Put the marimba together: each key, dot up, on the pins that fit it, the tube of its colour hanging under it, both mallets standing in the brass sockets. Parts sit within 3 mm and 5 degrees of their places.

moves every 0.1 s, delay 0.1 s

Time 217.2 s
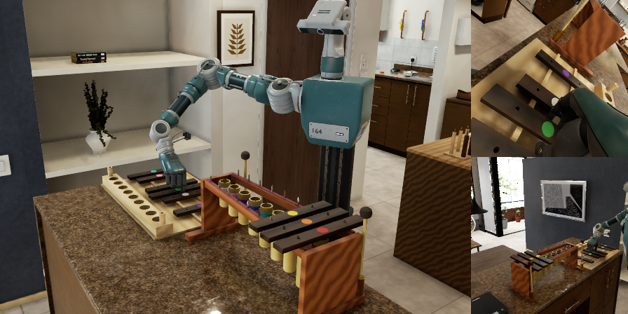C519 R452659632501600500556500417023t515521624i515573625m507543574r490540566l478539559e480564699

Rt500504500i500495500
Rt500504500i500495500
Rt500504500i500495500
Rt500499500i500495500
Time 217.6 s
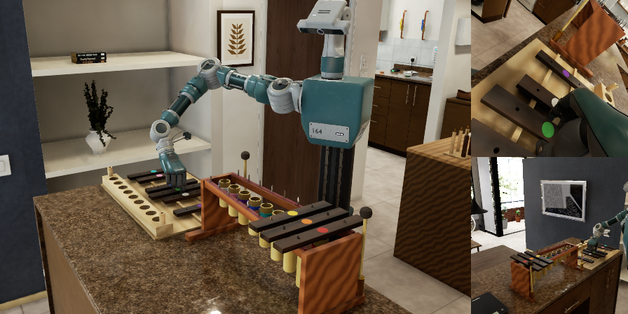C519 R452659632501600500556500417018t515524624i515569626m507543574r490540566l478539559e480564699

Rt500504499i500494498
Rt501511498i502488497m500500497r500500497l501501498
Rt501519495i502485495
R501498500m500500497r500500497l501500497
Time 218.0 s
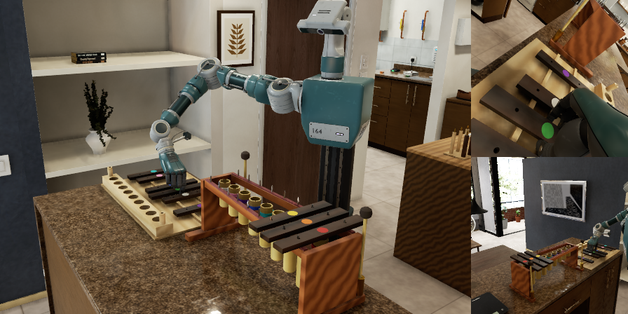C519 R452659632501600500556500417016t515524624i516567625m507544572r490540564l479539558e480563699

R502489500i502484495m500500497r500500497l500500498
R502479500m500500497r500500497l500500498
R502474500m500500497r500500497l500500498
R502477500m500500497r500500497l501501498
